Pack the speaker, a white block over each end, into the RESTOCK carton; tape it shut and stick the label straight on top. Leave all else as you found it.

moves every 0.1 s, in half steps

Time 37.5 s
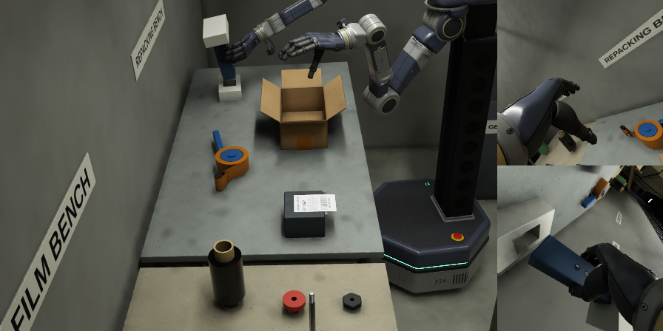C534 R460739794401515500503516401050t515515624i521580625m504580625r488580622l473579609e574698853 L521688653434572480569569521096t515512623i521394624m504394625r487393622l472396602e591740690

hold
hold
hold
hold
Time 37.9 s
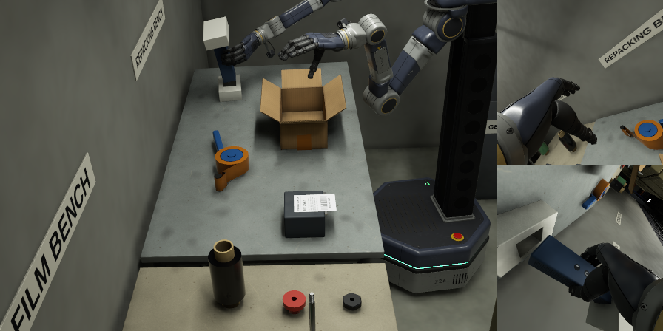C534 R460740794401515500503515401050t515515624i521580625m504580625r488580622l473579609e574699853 L521688653434572480569569521096t515512623i521394624m504394625r487393622l472396602e591740690

R504500498500498500500
R504506498
R504508498500498500500
R506508499
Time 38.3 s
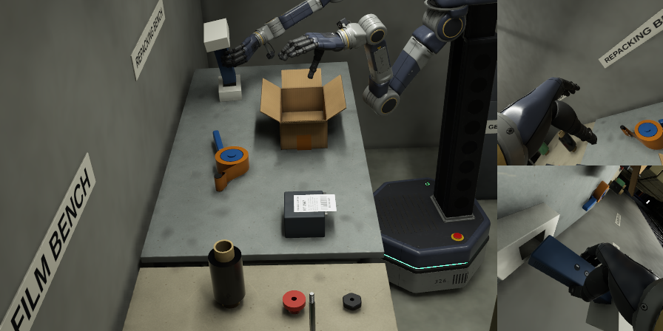C534 R460742794401515498504515401050t515515624i521580625m504580625r488580622l473579609e574700852 L521688653434572480569569521096t515512623i521394624m504394625r487393622l472396602e591740690

R504508501
R503508500
R501504498
R499500494
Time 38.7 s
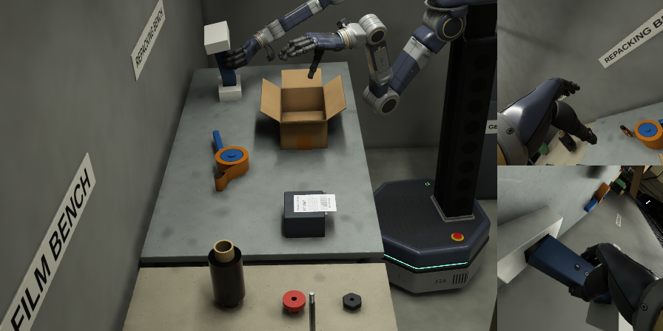C534 R460744794401515498504515401050t515515624i521580625m504580625r488580622l473579609e574702851 L521688653434572480569569521096t515512623i521394624m504394625r487393622l472396602e591740690

R497498493
R497498490
R502500497498500503500
R508500503493500507500
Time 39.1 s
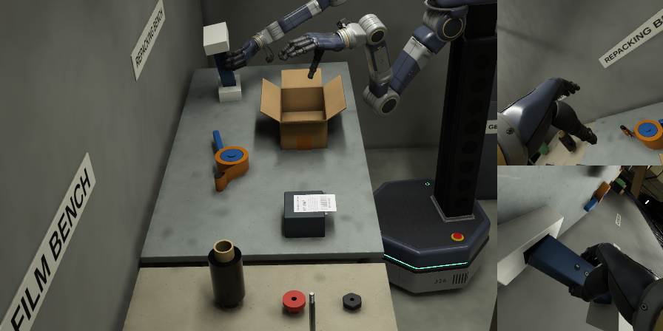C534 R459745793401514498504514401050t515515624i521580625m504580625r488580622l473579609e574703850 L521688652434572480569569521096t515512623i521394624m504394625r487393622l472396602e591740690

R511502508491500509500
R511502508490500510500
R510502507490500510500
R510504507491500509500
